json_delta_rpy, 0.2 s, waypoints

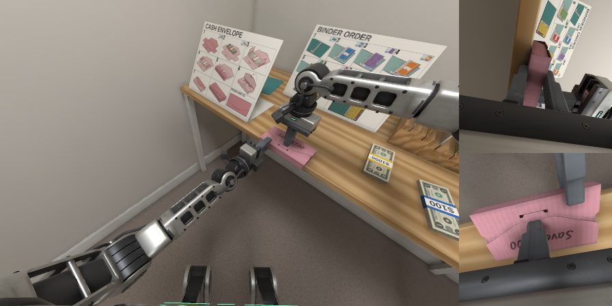R 505 -187 819, 0 0 -100, 71 70 0, 0. L 521 -124 793, 72 -70 1, 0 1 100, 24. Base. Camera 118 1 1200, 66 1 -75, 2 -100 0

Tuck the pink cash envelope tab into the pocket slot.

{"right": {"position": {"x": 0.6, "y": -0.7, "z": -2.0}, "rotation": {"roll": -0.2, "pitch": -0.2, "yaw": 0.0}}, "left": {"position": {"x": -0.4, "y": 0.1, "z": 0.2}, "rotation": {"roll": -0.2, "pitch": -0.2, "yaw": -0.2}, "grip": 0.13}, "base": {"forward": 0.6, "left": 0.1, "turn_left": 0.0}}
